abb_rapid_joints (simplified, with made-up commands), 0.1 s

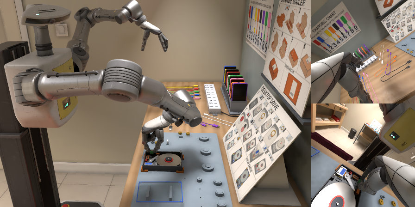R joints 96 45 -116 87 -39 82 41, 488 -132 51, -4 0 -100, -100 5 4, 1, tips 17 39 134, 17 64 135, 7 49 68, -11 47 60. L joints 61 119 -36 137 100 -65 47, 451 419 335, 0 0 -100, -100 0 0, 104, tips 9 10 133, 25 -112 135, 6 -113 135, -11 -113 131. Torso joints 642. Base. Camera 605 -1133 662, -9 92 -38, 100 9 -2
T_ROB_R: MoveAbsJ [96.4,45.3,-115.6,86.8,-39.4,81.8,40.7], v10, fine, tool0;
T_ROB_R: g_MoveTo 1.4;
T_ROB_R: Set_thumb [16.6,38.6,134.1];
T_ROB_R: Set_index [17.3,63.6,135.3];
T_ROB_R: Set_middle [7.2,48.8,67.5];
T_ROB_R: Set_ring [-10.9,47.2,59.9];
T_ROB_L: MoveAbsJ [61.3,119.4,-35.8,136.8,100.0,-65.0,47.3], v10, fine, tool0;
T_ROB_L: g_MoveTo 103.7;
T_ROB_L: Set_thumb [8.8,9.9,133.1];
T_ROB_L: Set_index [24.9,-112.5,134.8];
T_ROB_L: Set_middle [6.5,-112.6,135.3];
T_ROB_L: Set_ring [-11.4,-113.3,131.3];
Set_torso [642.1];
Set_base [0.0,0.0,0.0];

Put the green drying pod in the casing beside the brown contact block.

T_ROB_R: MoveAbsJ [96.1,45.2,-115.7,86.9,-39.6,81.0,41.2], v40, fine, tool0;
T_ROB_R: g_MoveTo 0.0;
T_ROB_R: Set_thumb [17.5,51.1,130.4];
T_ROB_R: Set_index [19.1,51.6,131.4];
T_ROB_R: Set_ring [-10.8,47.2,59.8];
T_ROB_L: MoveAbsJ [61.3,119.5,-35.8,136.8,100.0,-65.0,47.3], v10, fine, tool0;
